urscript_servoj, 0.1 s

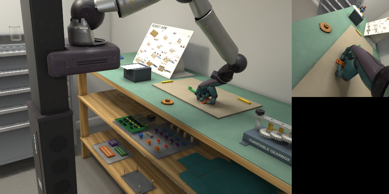R joints 26 74 -4 65 36 69 -146, 533 -156 854, 0 0 -100, -12 99 0, 10, tips 18 29 106, 18 65 107, 6 44 74, -10 40 66, -21 39 60. Torso joints 816. Base. Camera -322 -919 1301, 54 77 -36, 83 -56 4
servoj([0.4560, 1.2984, -0.0622, 1.1276, 0.6249, 1.2063, -2.5562])
rq_move(228)
set_thumb([0.018, 0.029, 0.106])
set_index([0.018, 0.065, 0.107])
set_middle([0.006, 0.044, 0.074])
set_ring([-0.010, 0.040, 0.066])
set_little([-0.021, 0.039, 0.060])
set_torso([0.816])
set_base([0.000, 0.000, 0.0000])

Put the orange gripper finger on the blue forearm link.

servoj([0.4558, 1.2990, -0.0623, 1.1276, 0.6254, 1.2049, -2.5563])
rq_move(246)
set_thumb([0.018, 0.034, 0.106])
set_index([0.019, 0.060, 0.107])
set_middle([0.007, 0.044, 0.074])
set_base([0.000, 0.000, -0.0002])
